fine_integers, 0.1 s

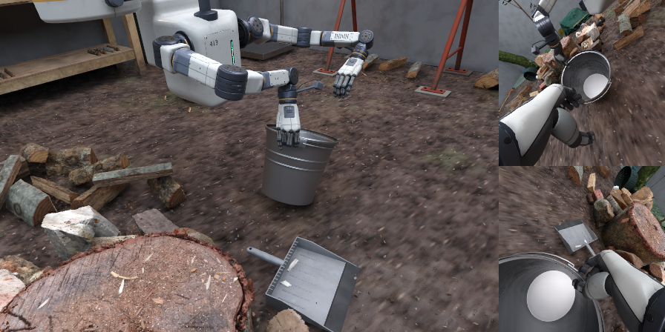R 371 41 303, -13 14 -98, 65 -73 -19, 0, tips 23 42 123, 22 58 122, 4 50 110, -11 45 115, -27 82 109. L 336 420 360, -1 -11 -99, 0 99 -11, 60, tips 14 -9 124, 21 -84 125, 4 -85 126, -12 -85 122, -28 -87 109. Camera 955 -737 849, -60 58 -55, 72 69 -7
37081,4137,30345,-27662,-10561,1028,0,2270,4237,12333,2167,5781,12163,377,5021,10999,-1149,4527,11454,-2730,8232,10923,33598,42033,35969,20,-31267,1720,6022,1446,-897,12392,2085,-8385,12536,396,-8453,12557,-1243,-8529,12192,-2767,-8672,10899

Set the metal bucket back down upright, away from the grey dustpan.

37212,2492,27665,-27158,-10492,1440,0,2120,7465,10542,2047,4308,11548,636,3928,10501,-1150,4526,11458,-2712,8219,10924,33618,42040,35934,24,-31249,1717,6021,1447,-891,12391,2082,-8402,12536,392,-8448,12561,-1247,-8512,12192,-2766,-8659,10881
